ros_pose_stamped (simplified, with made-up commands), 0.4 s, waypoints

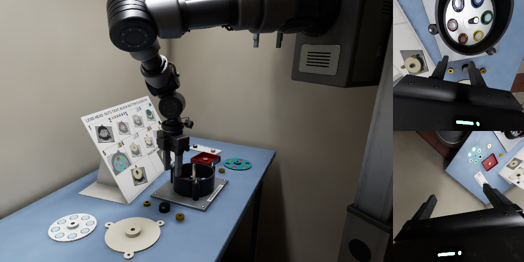R 457 -22 488, 0 0 -100, 0 100 0, 110. L 298 472 99, 0 0 -100, -98 -22 0, 47. Base. Camera -454 808 479, 84 -47 -29, -48 -88 2
right_pose: {position: {x: 0.4570, y: -0.0224, z: 0.4878}, orientation: {x: 0.000, y: -1.000, z: 0.000, w: 0.000}}
right_gripper: {position: 0.1100}
left_pose: {position: {x: 0.2983, y: 0.4719, z: 0.0991}, orientation: {x: 0.782, y: -0.624, z: -0.002, w: 0.001}}
left_gripper: {position: 0.0470}
base: {forward: 0.0000, left: 0.0000, turn_left: 0.000}

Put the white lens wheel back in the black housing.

right_pose: {position: {x: 0.4565, y: -0.0218, z: 0.4880}, orientation: {x: 0.001, y: -1.000, z: 0.000, w: 0.000}}
left_pose: {position: {x: 0.2773, y: 0.6174, z: 0.0803}, orientation: {x: 0.884, y: -0.467, z: 0.001, w: 0.000}}
base: {forward: 0.0001, left: 0.0000, turn_left: 0.000}
